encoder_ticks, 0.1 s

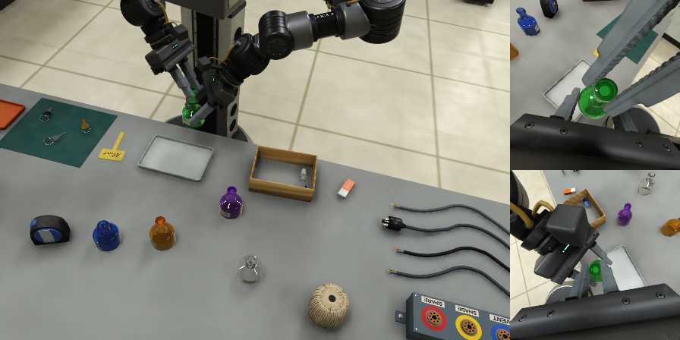R joints 89 -17 -76 74 -69 -6 -90, 454 267 994, 2 57 -82, 100 -4 0, 21. L joints 99 72 -112 134 -36 -13 -86, 455 267 923, 43 -51 -75, -76 -65 0, 54. Torso joints 689. Camera 1121 701 1613, -62 -23 -75, -43 90 8
3062,1856,1188,2886,1263,1981,1020,21,3177,2862,771,3578,1636,1896,1069,54,689

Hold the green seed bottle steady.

3059,1856,1184,2884,1266,1980,1017,0,3177,2862,771,3578,1636,1896,1069,44,689
